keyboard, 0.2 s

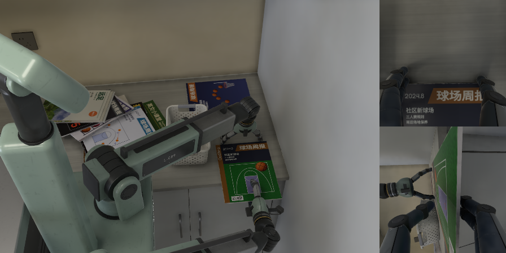R 195 1335 953, -9 23 97, 2 97 -22, 32, tips 0 -25 146, 12 24 147, -12 24 147. L 172 1325 1184, -3 97 26, 100 2 2, 126, tips 0 75 145, 12 -74 147, -12 -74 146. Camera 1341, -2 73 69, 100 2 0

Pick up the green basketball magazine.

R> x10 thumb 0 5 0 index 0 -5 0 middle 0 -5 0 L> r10 w7
